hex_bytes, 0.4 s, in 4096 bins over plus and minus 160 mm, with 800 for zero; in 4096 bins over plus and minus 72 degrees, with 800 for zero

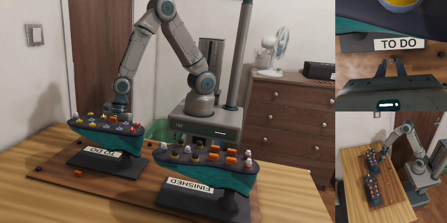R -182 469 856, -7 96 -28, -97 0 24, 26. Base. Camera 1334, 2 36 93, 100 -6 0

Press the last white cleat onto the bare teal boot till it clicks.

7EF7F6842803800810C30800800800
